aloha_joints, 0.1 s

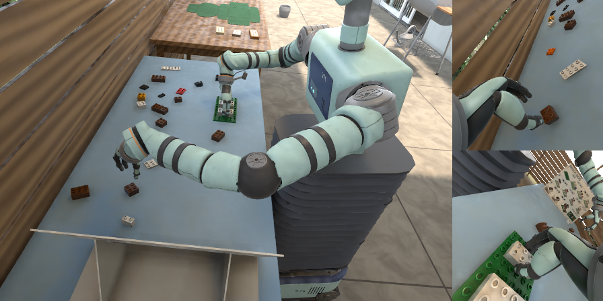R joints 3 57 -3 119 113 -90 -32, 345 -287 762, 0 -1 -100, 13 99 -1, 25, tips 13 18 104, 17 55 105, 4 56 104. L joints 78 45 -66 68 101 -54 4, 660 136 828, 0 0 -100, -71 70 0, 40, tips 13 -13 104, 18 -66 105, 3 -66 105. Torso joints 187. Base. Camera 485 764 1448, -11 -75 -65, -99 8 9
[1.365, 0.790, -1.158, 1.178, 1.755, -0.944, 0.076, 0.50, 0.013, -0.013, 0.104, 0.018, -0.066, 0.105, 0.003, -0.066, 0.105, 0.056, 0.996, -0.053, 2.074, 1.967, -1.562, -0.566, 0.31, 0.013, 0.018, 0.104, 0.017, 0.055, 0.105, 0.004, 0.056, 0.104, 0.187, 0.000, 0.000, 0.000]

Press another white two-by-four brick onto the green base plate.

[1.370, 0.789, -1.157, 1.176, 1.758, -0.949, 0.078, 0.50, 0.013, -0.013, 0.104, 0.018, -0.066, 0.105, 0.003, -0.066, 0.105, 0.055, 0.987, -0.058, 2.060, 1.966, -1.561, -0.584, 0.13, 0.016, 0.049, 0.093, 0.017, 0.038, 0.099, 0.004, 0.046, 0.101, 0.185, 0.000, 0.000, 0.000]
